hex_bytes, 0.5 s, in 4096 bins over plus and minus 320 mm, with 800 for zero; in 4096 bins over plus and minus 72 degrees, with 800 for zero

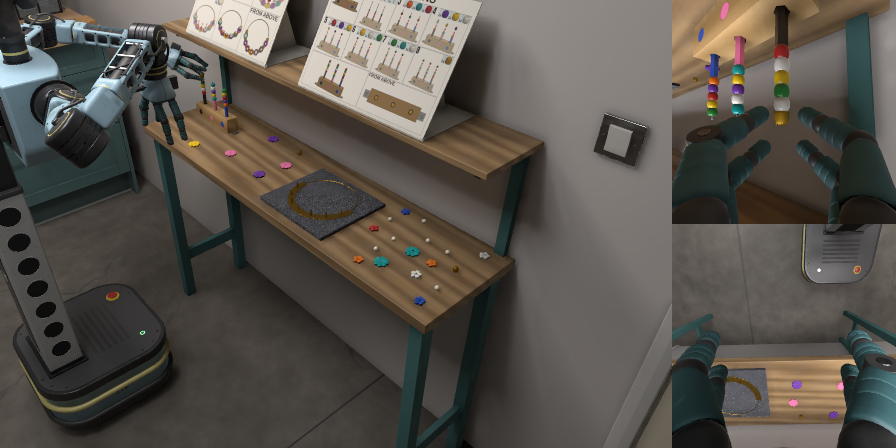R -421 635 1287, -1 100 0, -66 0 75, 112, tips 19 -66 131, 19 66 131, -19 66 131, -19 -66 131. L -467 735 1939, 87 49 7, -8 -1 100, 26, tips 18 20 131, 19 -21 131, -19 -21 131, -19 21 131. Base. Camera 1706, 0 58 81, 100 -1 0

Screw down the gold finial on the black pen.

8008008008008008000008008008008008008008008008008008008007F181280C4687EF609D4C8007E380080081E8018008128008007E3800800800800
